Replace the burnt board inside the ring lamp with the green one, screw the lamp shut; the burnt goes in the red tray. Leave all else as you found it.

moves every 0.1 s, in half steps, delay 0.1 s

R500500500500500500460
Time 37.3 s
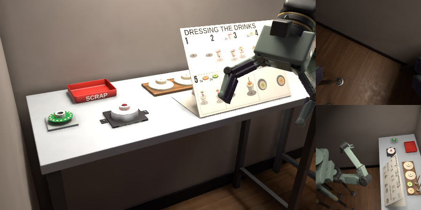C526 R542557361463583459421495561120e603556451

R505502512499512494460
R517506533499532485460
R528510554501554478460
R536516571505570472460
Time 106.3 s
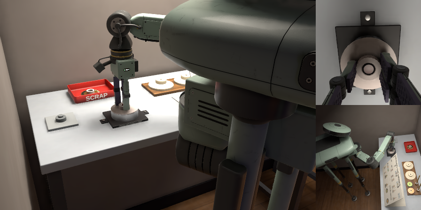C526 R472598459500600499476500597034e561548449

R502500499500604498500e501504502
R502500499500606500500e500496498
R502500499500604498500e500500500
R502500499500606498500e500496498
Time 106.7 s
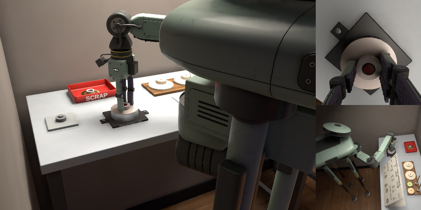C526 R472598460500600500551500586034e561548449

R503500497500604498500e500500500
R503500497500604500500e499494498
R503500497500604500500e500498500
R503500497498604500500e499506504
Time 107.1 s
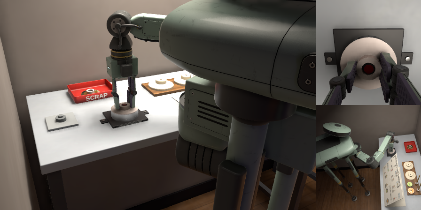C526 R472598460500600501598500517034e561548449

R501500496498606500500e500504502
R501500496498606500500e498502501
R501500496498600500500e500500500
R501500496498564500500
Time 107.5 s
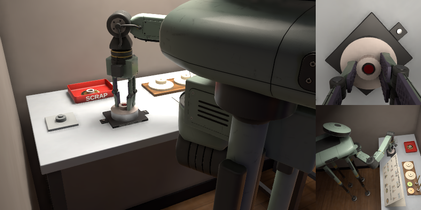C526 R472598460500600500587500451034e561548449

hold
hold
hold
R501500496500498500512
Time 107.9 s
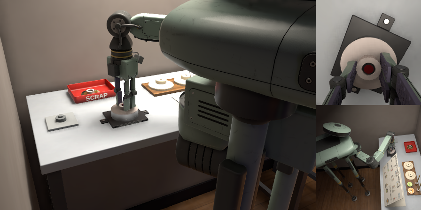C526 R472598460500600500577500436034e561547449

R499500496500496500500
hold
R500500500498490500500
R500500500498454500500
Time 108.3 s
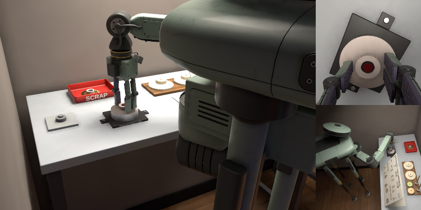C526 R472598459501600500579500439046e561548449

R500500500500414500500
R500500500500394500500e494550523
R500502500500390500500e493542519
R500502500500390500500e496518507
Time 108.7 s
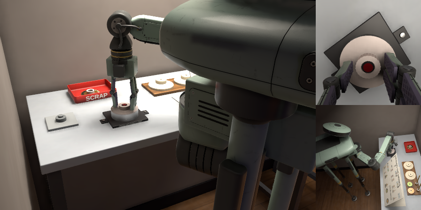C526 R472598459500600500599500516046e560556453

R500500500500390500500e498504501
R500498500500390500500e500494498
R500500500500388500500e500500500
R502500500500390500500e498498500
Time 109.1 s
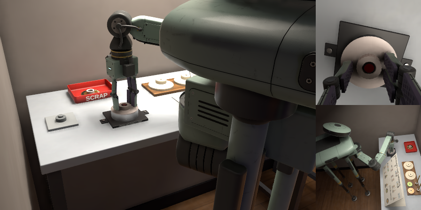C526 R472598459500600500564500577046e560557453

R500500500500392500500e498502501
R500500500500388500500e500496498
R500500500500390500500e500502500
R500500500500390500500e500500500
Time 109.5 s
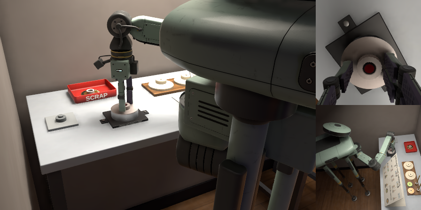C526 R472598459500600500490500599046e560557453

R500500500500388500500e500502502
R500500500500388500500e500496498
R500500500500388500500e500502500
R500500500500392500500e500500500
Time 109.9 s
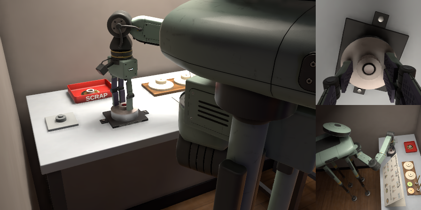C526 R472598459500600500420500560046e560557453

R500500500500390500500e500502502
R500500500500390500500e500496498
R500500500500388500500e498500500
R500500500500390500500e500496498
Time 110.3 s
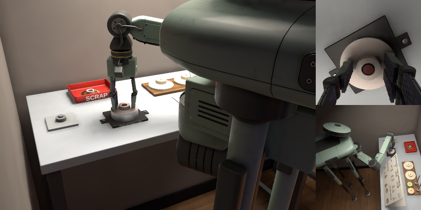C526 R472598459500600500401500483046e560557453

R500500500500394500500e497504503
R500500500500418500500e500492498
R500500500500448500460e501486494
R502500500500474500460
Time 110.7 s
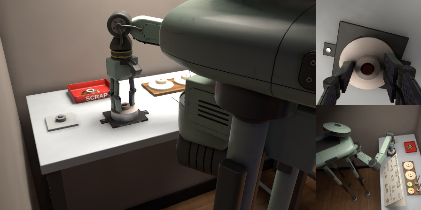C526 R472598459500600500430500428045e560555453

R500500500500490500460
R500500500500498500460
R498500500500508500465
R498500500500546500500
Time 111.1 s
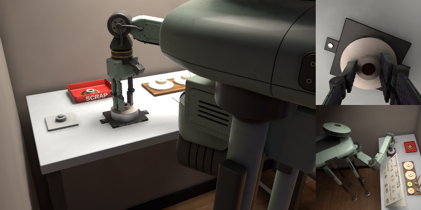C526 R472598459501600500431500428034e560555453

R498500500500586500500
R498500500500606500500
R498500500500608500500e503476488
R500500500500610500500e502482490
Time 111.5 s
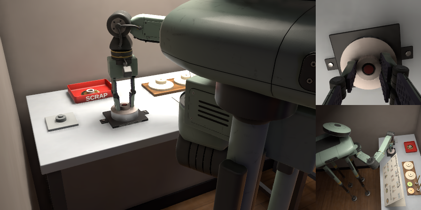C526 R472598459501600500401500490034e561549450

R500500500500610500500e500496498
R500500500500610500500e500500500
R500500500500610500500e500504502
R500500500500610500500e500496498
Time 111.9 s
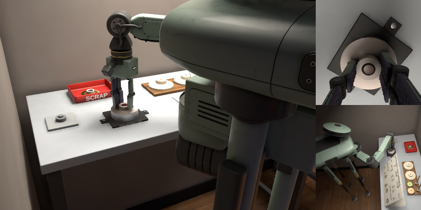C526 R472598459500600499423501564034e561548449

R500500500500612498500e500500500
R502500500500610498500e499506504
R502500499500608500500e500500500
R502500499500608500500e500498498
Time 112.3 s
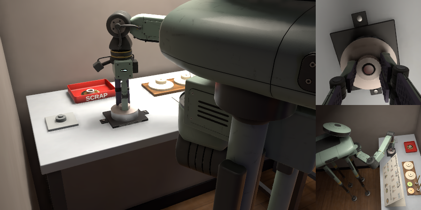C526 R472598459500600500495500600034e561548450

R502500499500608498500e500496498
R502500499500608498500e499506504
R502500499500608498500e500494498
R503500497500612498500e498498500
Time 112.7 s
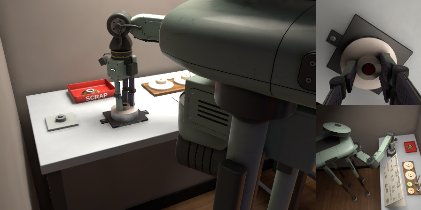C526 R472598460500600500575500566034e561548449

R503500497500610498500e498498500
R503500497500610498500e500504502
R503500497498608500500e499494498
R501500496498610500500e498498500
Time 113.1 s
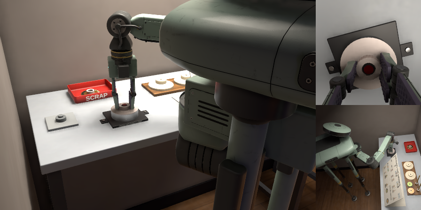C526 R472598460500600500600500500034e561548449

R501500496498604500500e500504502
R501500496500586500500e497510505
R501500496500564500500
R501500496498536500500
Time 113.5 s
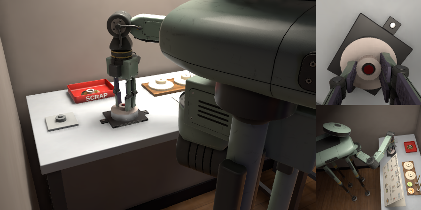C526 R472598460500600501581500441034e561548450

R501500496498514500500
hold
hold
R501500496500500500520
hold
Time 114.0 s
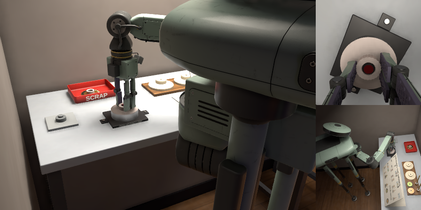C526 R472598460500600500577500437034e561548449

hold
hold
hold
hold
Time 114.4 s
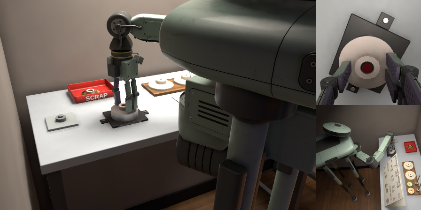C526 R472598459500600500577500437054e561548449

R500490500
R498472500
R500450498500498500500
R503432495502492500500
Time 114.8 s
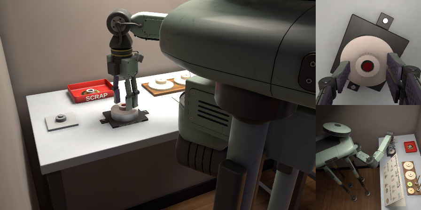C526 R472594459500600500578500437054e561545448

R507422487509476504540e509488490
R517422473518456509540e522510493
R524426462527438509540e533518492
R527436455534428506540
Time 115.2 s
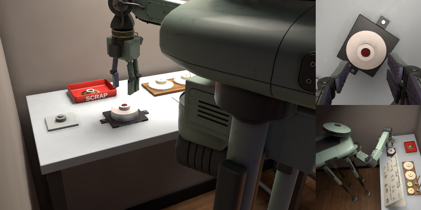C526 R475578455495599509590509457062e565545446

R528446453538424503540
R530450454541424500540e539514483
R527452457540432495536e542498471
R523460464532444493500e540484462
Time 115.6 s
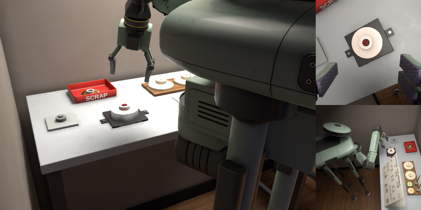C526 R481565444480592533597514520101e574547442

R514474477522462493500e529490474
R507488489
hold
hold
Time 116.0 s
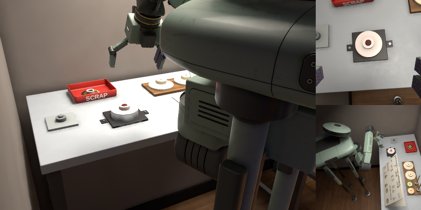C526 R483561441476589539592509537119e577546438

hold
hold
hold
hold
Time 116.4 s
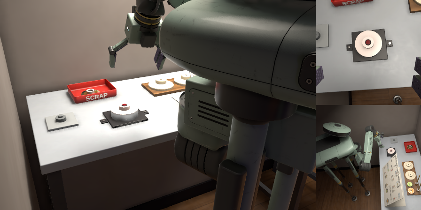C526 R483561441476589539593509537119e577546438

hold
hold
hold
hold
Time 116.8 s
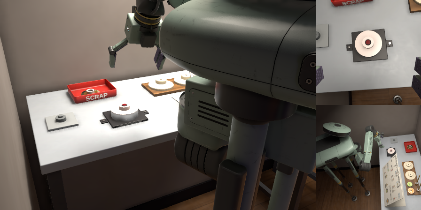C526 R483561441476589539593509537119e577546438

done
